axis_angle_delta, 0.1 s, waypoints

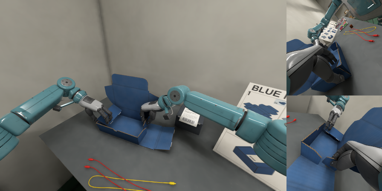R 624 51 844, -3 12 -99, 43 90 9, 0, tips 13 44 123, 19 54 125, 5 56 124. L 594 258 856, 3 -29 -96, 14 95 -28, 49, tips 15 -9 125, 21 -74 125, 4 -74 125. Base. Head 8 31. Camera 218 12 1245, 85 11 -52, 13 -99 0

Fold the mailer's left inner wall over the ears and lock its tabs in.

right position: -0.1 -0.2 -1.8; rotation: -0.70 0.70 0.14 1.4; thumb: 0.7 2.9 -1.5; index: 0.1 -2.1 -1.0; middle: 0.0 -1.2 -0.5
left position: 0.3 0.2 -0.2; rotation: -0.92 0.38 0.10 0.8; gripper: 3.7; thumb: 0.0 -1.2 0.0; index: 0.0 0.3 0.0; middle: 0.0 -0.1 0.0
base: 0.0 0.0 0.0
head: -0.6 0.1
